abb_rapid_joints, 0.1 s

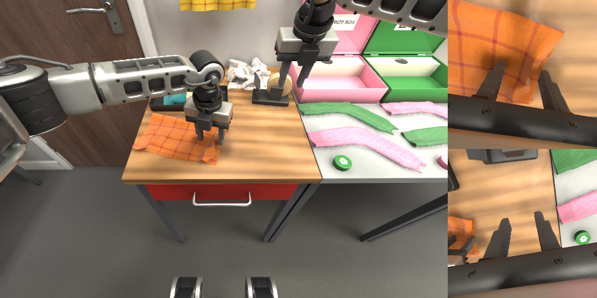R joints 96 32 -93 78 -91 86 47, 554 -168 962, 14 0 -99, 0 -100 0, 36. L joints 78 15 -92 76 -100 82 47, 486 37 823, 0 0 -100, -26 -97 0, 50. Torso joints 383. Base. Head 0 52. Camera 115 0 1249, 62 0 -79, 0 -100 0
T_ROB_R: MoveAbsJ [95.8,31.9,-93.0,78.5,-91.3,85.5,46.6], vmax, fine, tool0;
T_ROB_R: g_MoveTo 35.5;
T_ROB_L: MoveAbsJ [77.8,14.9,-91.9,76.2,-100.4,82.5,47.3], vmax, fine, tool0;
T_ROB_L: g_MoveTo 49.9;
Set_torso [382.7];
Set_base [0.0,0.0,0.0];
Set_head [0.0,52.0];

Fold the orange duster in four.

T_ROB_L: MoveAbsJ [78.2,15.0,-91.8,76.5,-100.1,82.8,47.4], vmax, fine, tool0;
Set_base [0.1,0.0,0.0];
